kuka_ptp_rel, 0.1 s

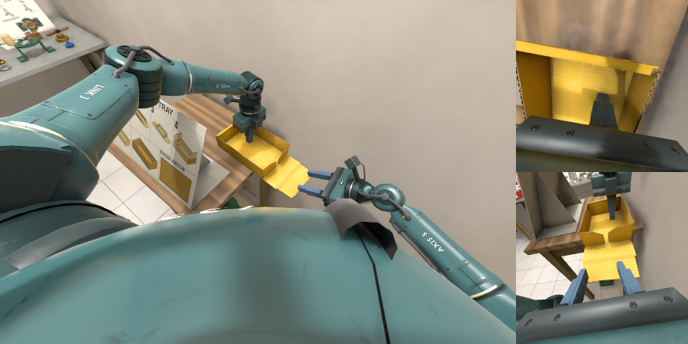R joints 28 33 -56 95 -92 36 -55, 435 4 46, 20 86 -47, 97 -23 1, 52. L joints 79 28 -110 57 -84 68 96, 556 245 15, -6 2 -100, 92 -39 -7, 0. Torso joints 398. Base. Head 22 56. Camera 92 25 553, 52 21 -83, 37 -93 0

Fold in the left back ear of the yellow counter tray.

R: PTP_REL {A1 -2.64, A2 -1.73, A3 2.59, A4 -4.40, A5 5.12, A6 1.40, A7 -8.98}
